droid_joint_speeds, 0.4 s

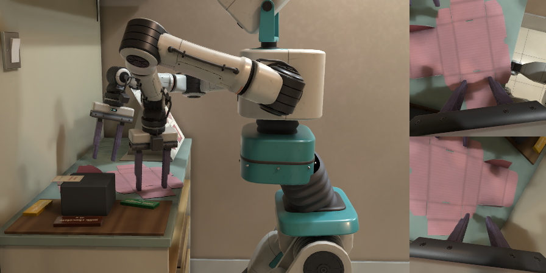R joints 79 32 -74 82 -102 86 -69, 574 -140 57, 17 15 -97, 87 44 22, 49. L joints 111 16 -120 112 -83 52 27, 388 10 15, 8 -15 -99, -89 -46 0, 63. Torso joints 288. Base. Camera 104 1290 412, 10 -98 -19, -99 -10 1

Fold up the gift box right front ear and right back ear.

[0.04, 0.22, -0.11, 0.29, 0.09, 0.42, 0.11, 0.08, 0.00, 0.00, 0.00, 0.00, 0.00, 0.00, 0.00, 0.50, 0.000, 0.000, 0.000, 0.000]
